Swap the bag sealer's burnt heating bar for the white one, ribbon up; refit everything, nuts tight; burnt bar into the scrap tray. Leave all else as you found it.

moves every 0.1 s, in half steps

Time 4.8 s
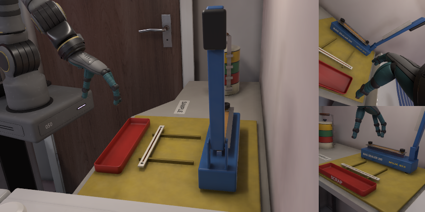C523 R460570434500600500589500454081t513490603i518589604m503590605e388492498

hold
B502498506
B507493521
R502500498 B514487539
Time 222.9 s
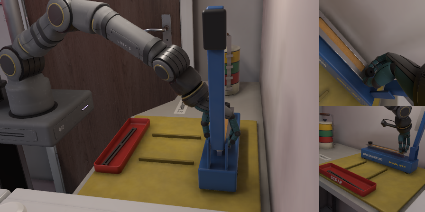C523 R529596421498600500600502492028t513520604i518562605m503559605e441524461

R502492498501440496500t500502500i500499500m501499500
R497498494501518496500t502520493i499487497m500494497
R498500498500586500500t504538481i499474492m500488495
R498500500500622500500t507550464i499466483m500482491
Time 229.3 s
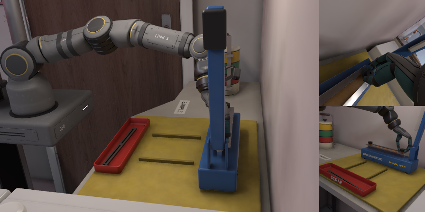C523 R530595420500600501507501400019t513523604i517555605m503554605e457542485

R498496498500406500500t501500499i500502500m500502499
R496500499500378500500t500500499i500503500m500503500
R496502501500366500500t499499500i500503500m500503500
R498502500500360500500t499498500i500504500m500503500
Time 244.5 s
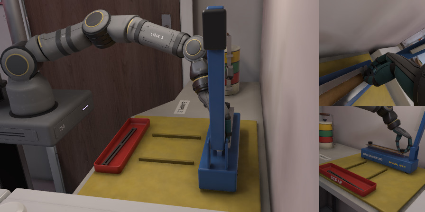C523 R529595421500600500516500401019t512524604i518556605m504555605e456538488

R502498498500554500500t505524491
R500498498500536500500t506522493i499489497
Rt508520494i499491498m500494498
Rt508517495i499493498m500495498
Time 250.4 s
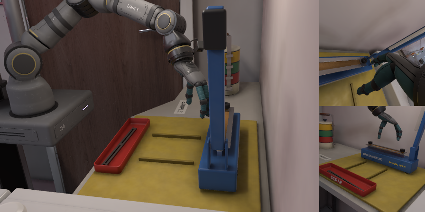C523 R517580438501600500540500408080t513493604i518585605m503586605e442516506

R436482560500452502500
R438484558500452502500
R444484555500456502500
R454488545500462500500
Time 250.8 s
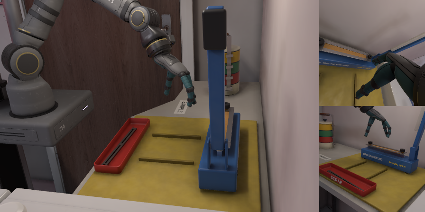C523 R506577448500600499564499423081t512489603i518589604m503589605e426503507

R470492529
hold
R496500503502498502500
hold
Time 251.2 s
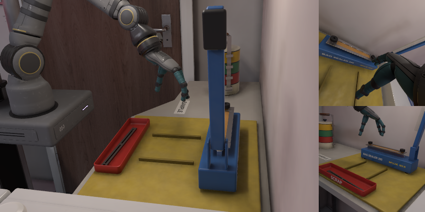C523 R503576452500600499572499430081t513489603i518589604m503589605e419499505

hold
hold
hold
hold
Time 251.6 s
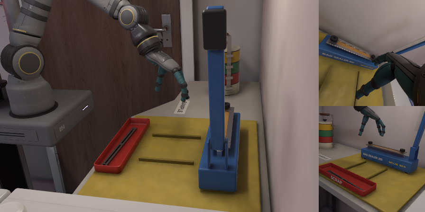C523 R503576452500600500571500430081t513489603i518589604m503589605e420499505

hold
hold
hold
hold
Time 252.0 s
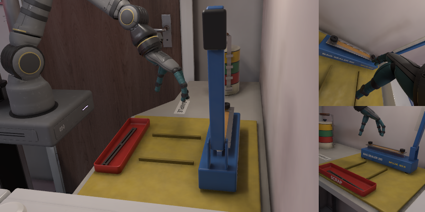C523 R503576452500600500571500430081t513489603i518589604m503589605e420499505

done
